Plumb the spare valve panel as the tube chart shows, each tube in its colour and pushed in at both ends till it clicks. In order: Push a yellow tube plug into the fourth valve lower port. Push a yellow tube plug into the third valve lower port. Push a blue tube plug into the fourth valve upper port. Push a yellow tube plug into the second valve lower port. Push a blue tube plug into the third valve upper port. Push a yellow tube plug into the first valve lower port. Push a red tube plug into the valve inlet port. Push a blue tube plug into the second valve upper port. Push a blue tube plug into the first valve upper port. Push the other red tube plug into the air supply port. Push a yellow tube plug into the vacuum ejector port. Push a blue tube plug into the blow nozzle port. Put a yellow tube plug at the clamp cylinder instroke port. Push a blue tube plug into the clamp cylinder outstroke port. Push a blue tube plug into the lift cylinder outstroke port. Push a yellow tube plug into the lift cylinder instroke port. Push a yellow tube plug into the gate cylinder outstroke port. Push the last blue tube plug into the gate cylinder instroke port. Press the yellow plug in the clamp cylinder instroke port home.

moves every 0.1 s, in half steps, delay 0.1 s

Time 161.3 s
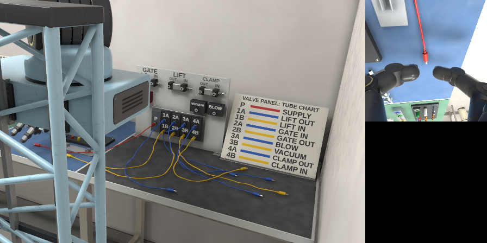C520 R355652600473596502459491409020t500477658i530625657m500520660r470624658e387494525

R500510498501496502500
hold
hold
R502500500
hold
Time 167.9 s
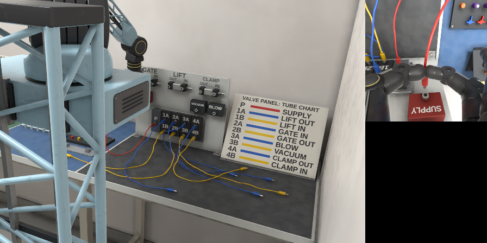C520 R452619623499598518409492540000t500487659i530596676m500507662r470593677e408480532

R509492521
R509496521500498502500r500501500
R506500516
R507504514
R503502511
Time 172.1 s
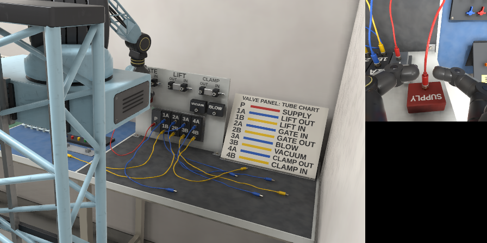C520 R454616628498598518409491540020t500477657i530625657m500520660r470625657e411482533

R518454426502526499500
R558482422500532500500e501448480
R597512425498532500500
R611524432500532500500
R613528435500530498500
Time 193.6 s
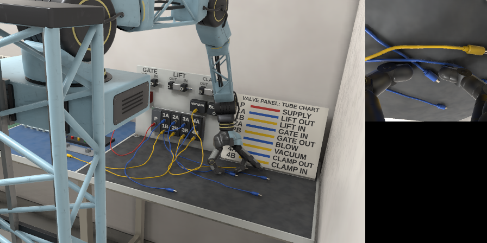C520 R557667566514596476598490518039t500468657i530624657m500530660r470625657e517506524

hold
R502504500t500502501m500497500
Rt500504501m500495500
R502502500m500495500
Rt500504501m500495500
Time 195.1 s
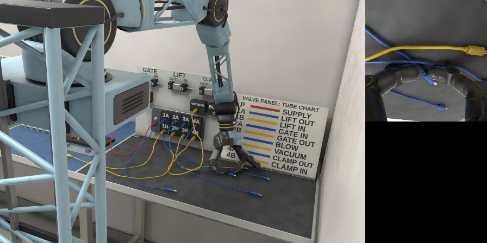C520 R557667566514596476598490517011t500478657i530624657m500512660r470625657e517506524

Rt500505500m500495500
R502502499t500505500m500495500
R502494499t500505500m500495500
R500484498t500505500m500495500
R499472498t500505500m500500499
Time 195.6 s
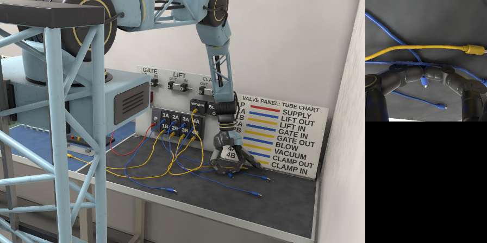C520 R557667566514596476598490517000t500484658i530624657m500506661r470625657e517506524

R499462498t500503498m500495497r500499501
R499450496t500506496i500496503m500488493r500494505
R498446493t500507496i500491507m500486492r500493506e507450489
R497462495t500508495m500486491r500493506e506466491
Rt500507496i500492506m500487492r500492506e503488497
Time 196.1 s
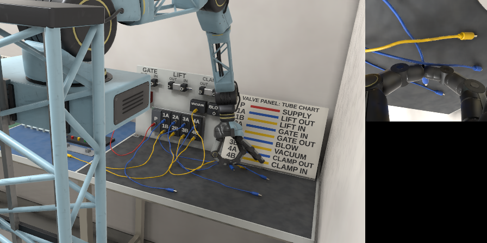C520 R557656565514596476598490517000t500485658i530618662m500504661r470619661e516496523

R498500500i500492506r500492506
Rt500508496i500492505r500492506
Ri500492505r500492505
Ri500492505r500493505
Ri500492505r500495503
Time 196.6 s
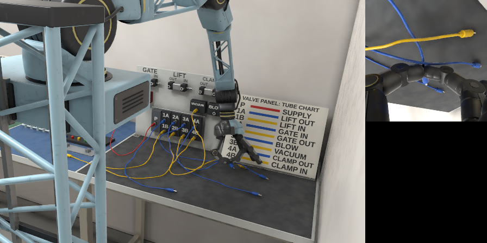C520 R556655565514596476598490517000t500485658i530607670m500504661r470607670e517494522

Ri500492504r500496502
Rr500500499
Ri500496502r500498501
Ri500496501r500496502
Ri500497501r500494503
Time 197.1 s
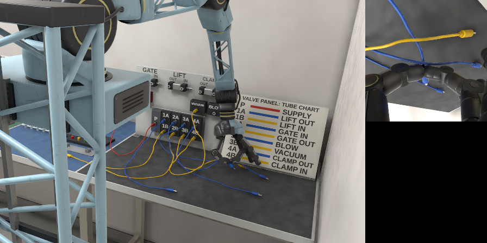C520 R556655565514596476598490517000t500486659i530597675m500504661r470603673e517494522

Rr500496502
Rr500497501
Rt500508495r500497501
Rm500486491r500497501
Rt500509495r500498501
Rm500485490
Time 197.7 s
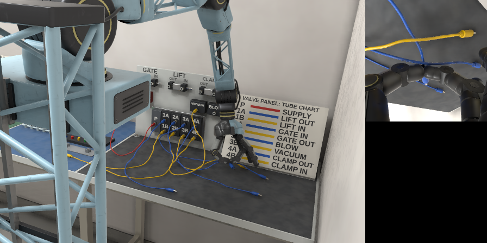C520 R556655565514596476598490517000t500486658i530594676m500504661r470596676e517494522

hold
R502494490496498499500t500510494
R502486476490494498500t500507496m500489493
R501474461484488496500t500504498i500504498m500493496r500504498
R500462451477484494500i500510496r500509495
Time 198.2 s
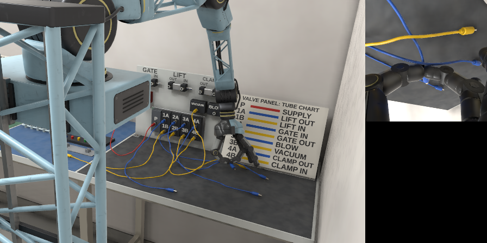C520 R557654563515595473598490519000t500486659i530594676m500504661r470595676e516493522

R496450448473480493500i500512494r500512494
R491442451471480493500i500511494r500511494
R491442461473482491500i500508495r500509495
R491454471479486493500i500507495r500507495
R493472486487492495500i500505496r500505496
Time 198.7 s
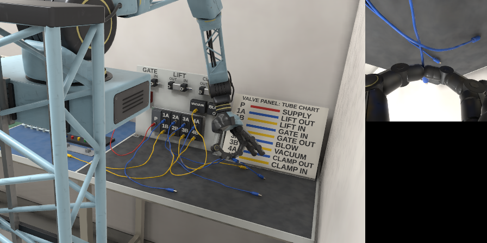C520 R556641550526587457593490537000t500485659i530609669m500505662r470609669e507484526

R499488494i500504497r500504497
Ri500503498
R500500500i500501500r500501500
Ri500499501r500498501
Ri500498502
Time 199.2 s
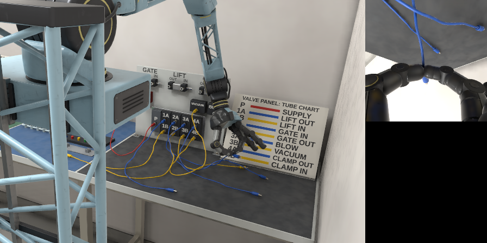C520 R556638548529584454591491540000t500485659i530615665m500505662r470615665e504482527

Ri500498502r500498501
Ri500498501
Ri500501499
Rr500499501
R500498502500496500500i500499500
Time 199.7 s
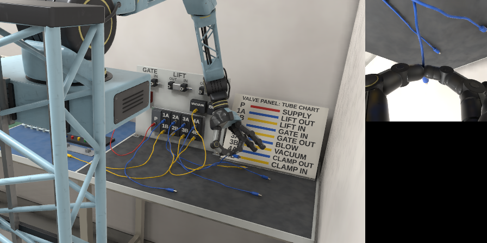C520 R555638549529584454591491540000t500485659i530612667m500505662r470613666e504482527

R495490505502484500500i500498501
R489480510504470501500e480462497
R486468513506454501500
R484464517508444502500i500501500r500501499
R481462520507440504500i500502499r500502499
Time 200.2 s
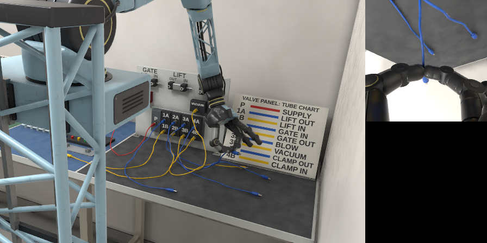C520 R554634551537585462582490557000t500485659i530612667m500505662r470612667e500476526

R480464522507440504500r500502498
R480466522505440503500i500502499r500502498e459442490
R480468522505438505500i500502498r500502498e459446490
R480470524504438507500e455452491
R480472524504442507500i500504497r500502499e448462495
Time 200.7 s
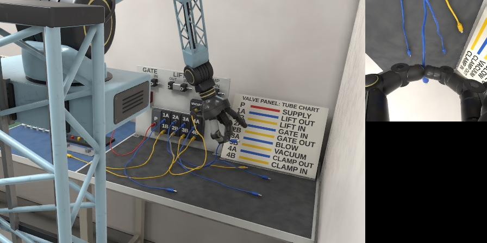C520 R549626557547588490541489590000t500485659i530616664m500505662r470614665e488460524

R483480519505454505500e454476501
R486486513503468503500e460486505
R491492510501476502500e456496510
R491494512501476504500e438508518
R489492512501474504500e411520528
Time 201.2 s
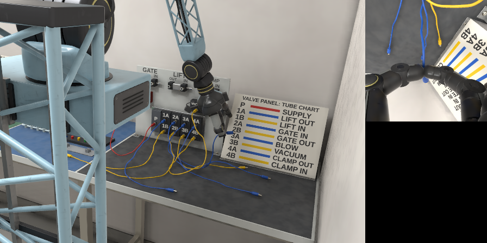C520 R545621562543590509505487599000t500485659i530618663m500505662r470616664e477454525

R486492513501472502500e395530532
R484490515501468502500i500501499e409530525
R487490519501468502500r500499501e432526518
R487488521501462504500i500500499r500498502e467512508
R479490526499450506500i500501499e489504503
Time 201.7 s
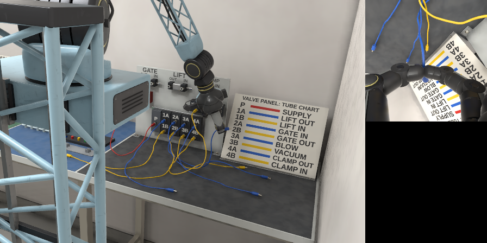C520 R542619566536591520480486597000t500486659i530618663m500505662r470616664e456460531

R474492531498442508500e502502500
R469496534498438508500r500501499e510504500
R471496536498438508500i500504496r500503498e520504501
R474496541498438508500r500502498e526508502
R479498551496440507500i500505496e530516505
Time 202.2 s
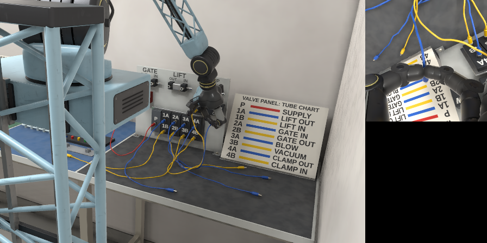C520 R535617574517593532437485576000t500486659i530615665m500505662r470616664e456461532

R487504563496446507500r500501499e531528510
R496508567497458505500r500500499
R508512560499476504500
R510510542500490502500
R508506518
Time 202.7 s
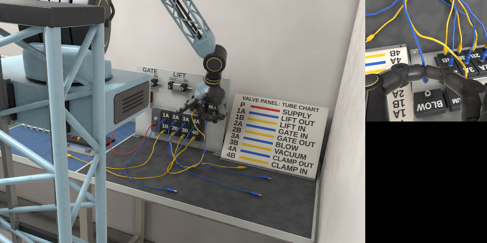C520 R532618588499595532412484545000t500486659i530618663m500505662r470616663e462467534

Rr500500501
Ri500501499
Rr500497503
Rr500496503
Ri500501499
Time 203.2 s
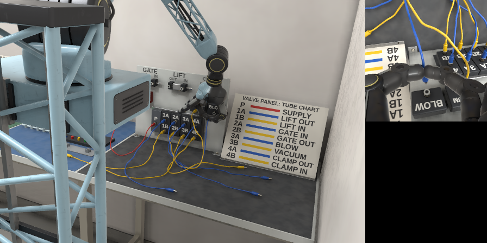C520 R533619591498595532412483544000t500486659i530617664m500505662r470616664e463469535

R500498502503500503500r500498501
R503498505509502513500
R507496506517502523500
R515494508525504531500
R514492512527504533500
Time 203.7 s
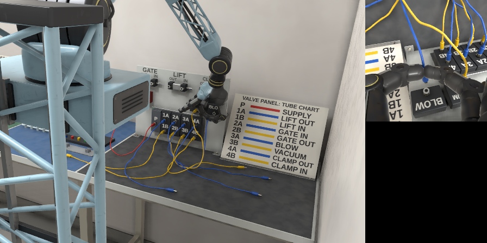C520 R533619592491592537414474544000t500486659i530614666m500505662r470612666e469469533

R513492515521502526500i500504496r500501499
R508496518511500513500i500505496r500502499
R504500517505500505500
R503502513
R506500510i500503497r500499501
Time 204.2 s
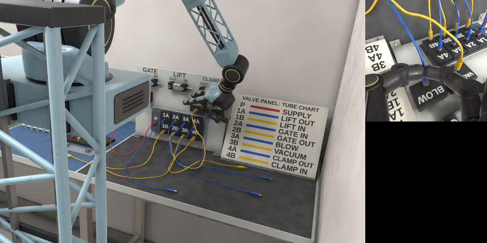C520 R534618596477584550421454540000t500486659i530615665m500505662r470614665e484471531

R506498508i500502499r500498501
R504498507t500505497i500501499m500492494r500497502
R502500507m500491494r500497502
Rt500506497i500499501m500490494
Ri500497502m500489493
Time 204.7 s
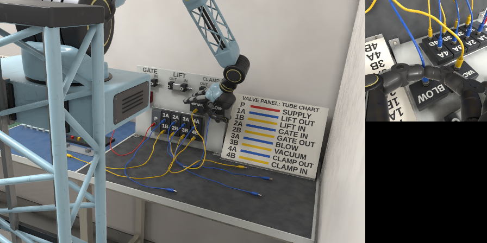C520 R535618597477583550421454540000t500486658i530616664m500505661r470612667e485471531

Rt500507496i500498502
Rm500488492
R502500507505502497500t500508496i500499500m500487492r500499500
R501500504516510492500t500508495i500500499m500487491r500499501e513480489
R499498504526516488500i500499500m500486491r500499501e528468478
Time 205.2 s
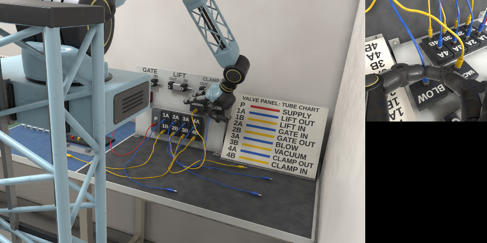C520 R535618597477583551421454540000t500486658i530614666m500504661r470610668e485471531

R504498509519512490500t500509495i500495503m500485490r500498501
R507498514i500494504
R507498520t500510494i500494504m500484489r500498501
R508498525m500483488r500498501
R510498527t500511494i500497502r500497502
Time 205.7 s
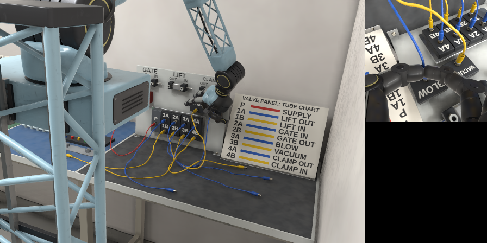C520 R535618598486578562421454541000t500486658i530608669m500504661r470608669e488468528

R508498525i500497502m500482488
R504498515t500512494m500481488r500497502
R501498506i500497501m500481487
R501498504t500513493i500497501m500480486r500497501
Rr500497501
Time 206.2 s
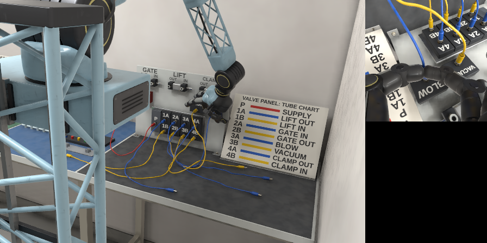C520 R535618598486577562422453541000t500486658i530604672m500504661r470604672e488467528

Rt500513492i500498501m500479485
Rt500514492i500498501m500478484r500498501
Rt500514491i500497502r500498501
R503496505502502499500t500515491i500497502m500477483r500497502
R502496507505502497500i500497502r500497502
R505496512505502497500i500497501m500476482r500497502
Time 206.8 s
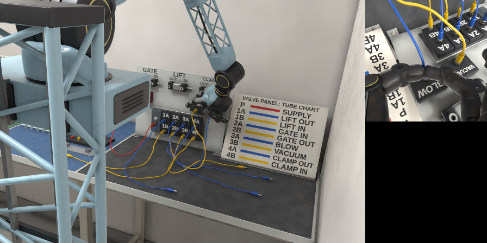C520 R535617598487577563422453541000t500486658i530599674m500504661r470599674e488467528

R508498518t500514491i500498501m500477483
R510498525t500512493i500500499m500481487r500499500
R511500530t500511494i500503499m500482488r500503498
R510500527i500504498r500504498
Rt500512493i500504498m500481487r500505498
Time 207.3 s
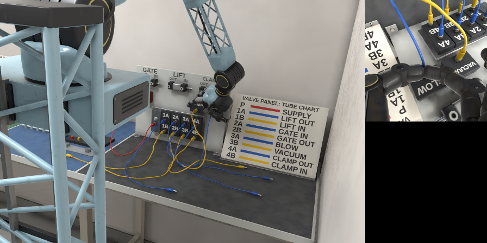C520 R536617600488576564421454541000t500486658i530598674m500504661r470596675e488468528

R501498504i500502499m500480486r500504498
R495498495t500513493
R497498495t500513492i500499500m500479485r500501499
R500498498t500514491i500498501m500478484
Rt500513492m500480485r500499501
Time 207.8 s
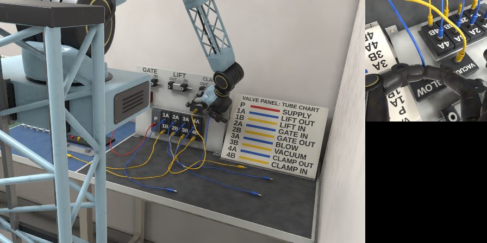C520 R536617599488576564421453541000t500486658i530600673m500504661r470600674e488467528

hold
Rt500512492i500501500m500481486r500501500
R500498500t500507495i500508496m500489491r500507496
Rt500499498i500518489m500504496r500516490
R500498502t500493500i500519487m500514499r500518488
R500498502496498499500t500492500i500515488m500515499r500512491
R498502500480488497500i500510492r500512490e466508514
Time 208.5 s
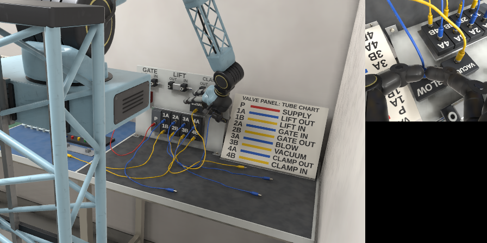C520 R536617599488576564421453541006t500483657i530617663m500512659r470616664e488467528

R498504500466480494500t500497500m500504501r500508494e428526532
R498506500456476493500r500505496e405550545
R496506499454474493500e402570546
R499506498459478492500
R499508498475486494500
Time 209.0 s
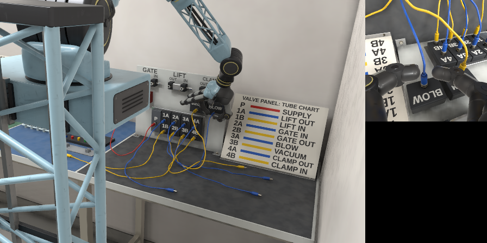C520 R535618598483592535412469537017t500478658i530625657m500519660r470624658e472475535

R501508496488496497500t500503500m500497500
R501506496t500505500m500495500
Rt500505500m500495500
Rt500504500m500495500
Rt500503500m500495500
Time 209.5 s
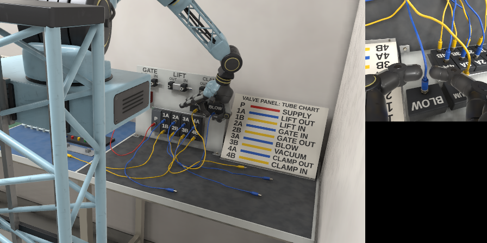C520 R535620598483595527411474536008t500483658i530625657m500514660r470623658e468481538

Rt500503500m500495500
Rt500504500m500495500
Rt500504500m500495500
Rt500504500m500494500
Rt500505499m500494499
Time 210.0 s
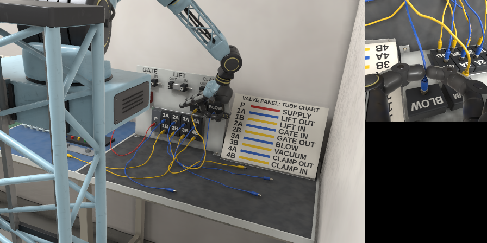C520 R535620598483595527411474536000t500486659i530625657m500509661r470623658e467481538

Rt500501499m500497498
Rt500508495i500497502m500487492r500499501
Rt500513491i500494505m500479485r500495504
Rt500516489i500493506m500475481r500492507
Ri500492506m500476482r500492507
Ri500492506r500492506
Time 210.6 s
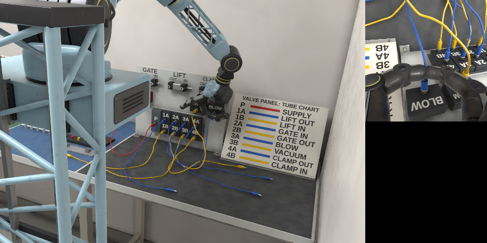C520 R535620598483595527411474536000t500489658i530620661m500506660r470619662e467481538

Ri500492506m500476483r500493505
Ri500492505r500495503
Ri500492505
Rt500515490i500492505
Ri500492505
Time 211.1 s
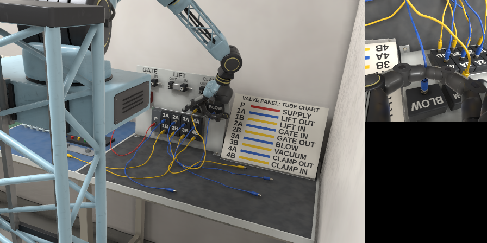C520 R535620598483595527411474536000t500488658i530607670m500506660r470604673e468481538

R500498500502500500500r500505497
R500492500504504499500
R501488502507506498500i500499500
R504490509505506497500
R507494514i500499500
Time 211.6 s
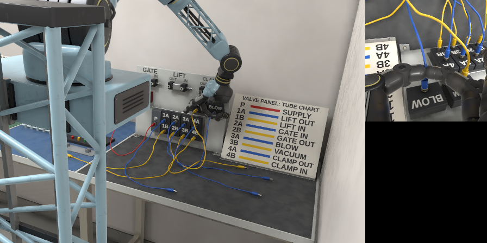C520 R535619598484594530411473538000t500488658i530599675m500506661r470607671e467479537

R506496518i500497501
R508496518
R508496518i500497501
R505496514t500513492i500499500m500479485r500501499
R501496504t500511493i500502499m500482488r500502498
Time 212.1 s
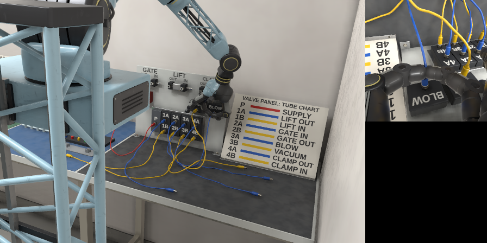C520 R536619599485594531412474539000t500488658i530596676m500506661r470608671e467480537

R497496495t500509495i500506497m500485491r500504497
Rt500508495i500508496m500487492r500507495
Ri500508496m500486491r500509494
Rt500509494i500506497
Rt500510494m500485490
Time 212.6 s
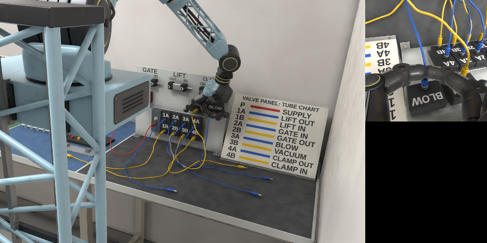C520 R535619598486594531412474539000t500488659i530603672m500506661r470608670e467479537

R500498502m500484490
R500498500t500511493m500483489
R499496498i500499500m500483488
Ri500498501m500482488r500499500
Rt500512492m500481487
